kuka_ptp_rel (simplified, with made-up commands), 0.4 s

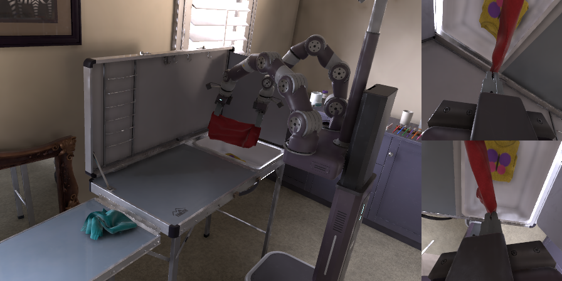R joints -17 7 32 105 0 31 -3, 394 -87 971, 6 2 -100, 33 -94 0, 2. L joints -20 39 18 66 0 37 -139, 599 -10 992, 32 -12 -94, -31 92 -22, 2. Torso joints 716. Base. Camera -401 1546 1580, 51 -78 -37, -81 -58 11

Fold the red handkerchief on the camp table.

R: PTP_REL {A1 -0.16, A2 0.05, A3 -0.03, A4 -0.07, A5 -0.11, A6 0.06, A7 0.25}
R: GRIP(3.4)
L: PTP_REL {A1 0.18, A2 -0.13, A3 0.07, A4 0.14, A5 0.17, A6 -0.09, A7 -0.28}
L: GRIP(1.6)
